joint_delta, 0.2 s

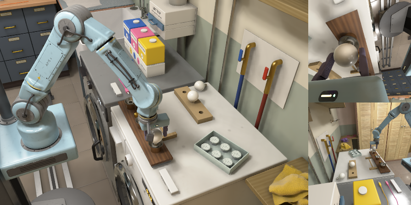R joints 26 29 -14 112 -3 48 -142, 434 -274 108, 0 0 -100, -99 11 1, 61. Torso joints 522. Base. Camera 134 -1005 883, 32 72 -61, 91 -41 0

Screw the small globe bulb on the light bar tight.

R557503562487452503327500 B500500500
